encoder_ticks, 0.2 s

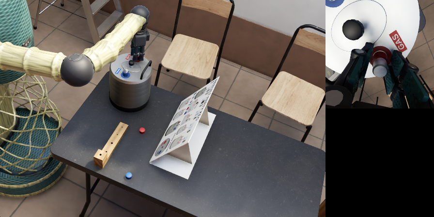R joints 101 7 81 95 100 81 -128, 644 226 249, 0 0 -100, -57 82 0, 33. Torso joints 644. Camera 1081 -1120 1535, -13 64 -76, 94 31 10
3198,2126,2968,3133,3190,2973,595,33,644

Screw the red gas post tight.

3197,2124,2969,3133,3189,2974,580,33,644
